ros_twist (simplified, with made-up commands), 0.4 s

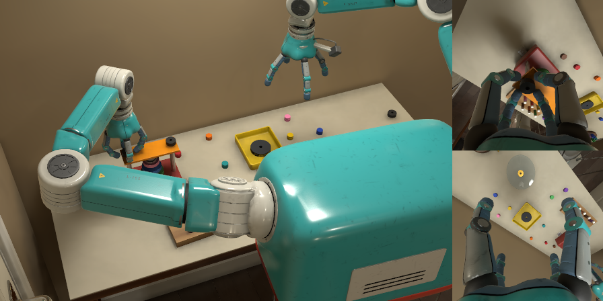R 419 11 305, 0 0 -100, 0 100 0, 126, tips 0 -73 123, 72 0 123, 0 72 123, -72 0 123. L 411 442 170, -1 -1 -100, 100 10 -1, 33, tips 0 23 123, 23 0 123, 0 -23 123, -23 0 123. Base. Camera -665 475 1230, 68 -18 -71, -26 -97 0

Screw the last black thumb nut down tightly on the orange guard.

right_twist: {linear: {x: 0.000, y: 0.000, z: 0.000}, angular: {x: 0.00, y: 0.00, z: 0.00}}
right_gripper: {position: 0.126}
right_thumb: {thumb_x: 0.000, thumb_y: 0.000, thumb_z: 0.000}
right_index: {index_x: 0.000, index_y: 0.000, index_z: 0.000}
right_middle: {middle_x: 0.000, middle_y: 0.000, middle_z: 0.000}
right_ring: {ring_x: 0.000, ring_y: 0.000, ring_z: 0.000}
left_twist: {linear: {x: 0.001, y: 0.001, z: -0.001}, angular: {x: 0.00, y: 0.00, z: 2.17}}
left_gripper: {position: 0.033}
left_thumb: {thumb_x: 0.000, thumb_y: 0.000, thumb_z: 0.000}
left_index: {index_x: 0.000, index_y: 0.000, index_z: 0.000}
left_middle: {middle_x: 0.000, middle_y: 0.000, middle_z: 0.000}
left_ring: {ring_x: 0.000, ring_y: 0.000, ring_z: 0.000}
cmd_vel: {linear: {x: 0.000, y: 0.000}, angular: {z: 0.000}}
